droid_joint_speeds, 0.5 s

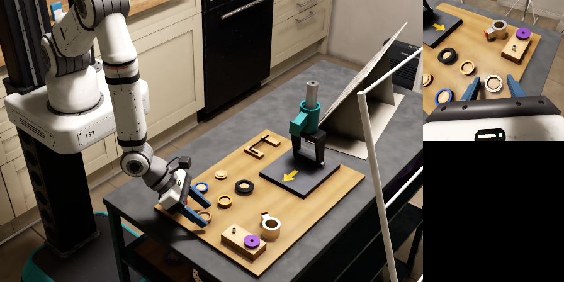R joints 14 47 126 125 40 8, 573 -11 38, 57 40 -72, 57 -82 0, 59. Torso joints 568. Base. Camera 1266 -724 969, -55 60 -58, 74 67 -2

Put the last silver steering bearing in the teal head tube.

[0.00, 0.00, 0.01, 0.02, 0.00, 0.00, 0.82, 0.000, 0.000, 0.000, 0.000]
